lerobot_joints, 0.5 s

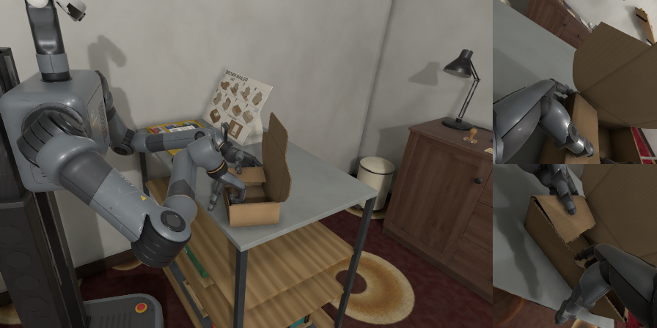R joints 45 45 -67 124 28 -87 69, 479 -41 843, -12 -13 -98, 97 19 -14, 72, tips 17 -13 122, 29 107 123, 6 44 75, -13 40 67. L joints 7 30 -19 112 52 -45 76, 586 84 883, 9 -95 -29, -91 -20 36, 64, tips 18 9 122, 28 -100 125, 6 -44 75, -13 -41 67. Torso joints 620. Base. Camera 307 -894 1447, 23 86 -46, 97 -23 5
{"right_j1.pos": 44.6, "right_j2.pos": 44.7, "right_j3.pos": -67.2, "right_j4.pos": 123.6, "right_j5.pos": 28.5, "right_j6.pos": -87.0, "right_j7.pos": 69.2, "right_grip.pos": 75, "right_thumb_x.pos": 16.7, "right_thumb_y.pos": -13.2, "right_thumb_z.pos": 121.8, "right_index_x.pos": 29.2, "right_index_y.pos": 107.5, "right_index_z.pos": 122.8, "right_middle_x.pos": 5.6, "right_middle_y.pos": 43.9, "right_middle_z.pos": 75.3, "right_ring_x.pos": -13.1, "right_ring_y.pos": 40.3, "right_ring_z.pos": 66.8, "left_j1.pos": 7.3, "left_j2.pos": 30.2, "left_j3.pos": -19.1, "left_j4.pos": 111.8, "left_j5.pos": 52.4, "left_j6.pos": -45.5, "left_j7.pos": 75.7, "left_grip.pos": 67, "left_thumb_x.pos": 17.6, "left_thumb_y.pos": 8.9, "left_thumb_z.pos": 122.1, "left_index_x.pos": 28.5, "left_index_y.pos": -100.4, "left_index_z.pos": 124.5, "left_middle_x.pos": 5.6, "left_middle_y.pos": -43.5, "left_middle_z.pos": 74.8, "left_ring_x.pos": -13.1, "left_ring_y.pos": -40.6, "left_ring_z.pos": 67.2, "t1.pos": 620.2, "forward.pos": 0.0, "left.pos": 0.0, "turn_left.pos": 0.0}

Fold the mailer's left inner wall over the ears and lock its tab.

{"right_j1.pos": 48.5, "right_j2.pos": 45.1, "right_j3.pos": -61.2, "right_j4.pos": 125.4, "right_j5.pos": 37.0, "right_j6.pos": -92.5, "right_j7.pos": 66.3, "right_grip.pos": 75, "right_thumb_x.pos": 16.5, "right_thumb_y.pos": -13.3, "right_thumb_z.pos": 122.2, "right_index_x.pos": 29.3, "right_index_y.pos": 106.1, "right_index_z.pos": 123.4, "right_middle_x.pos": 5.6, "right_middle_y.pos": 43.9, "right_middle_z.pos": 75.4, "right_ring_x.pos": -13.2, "right_ring_y.pos": 40.2, "right_ring_z.pos": 66.6, "left_j1.pos": 7.2, "left_j2.pos": 30.2, "left_j3.pos": -19.6, "left_j4.pos": 111.7, "left_j5.pos": 52.6, "left_j6.pos": -45.6, "left_j7.pos": 75.4, "left_grip.pos": 60, "left_thumb_x.pos": 16.1, "left_thumb_y.pos": 7.8, "left_thumb_z.pos": 122.3, "left_index_x.pos": 27.8, "left_index_y.pos": -89.8, "left_index_z.pos": 126.7, "left_middle_x.pos": 5.6, "left_middle_y.pos": -43.5, "left_middle_z.pos": 74.9, "left_ring_x.pos": -13.1, "left_ring_y.pos": -40.7, "left_ring_z.pos": 67.2, "t1.pos": 620.0, "forward.pos": 0.0, "left.pos": 0.0, "turn_left.pos": 0.0}
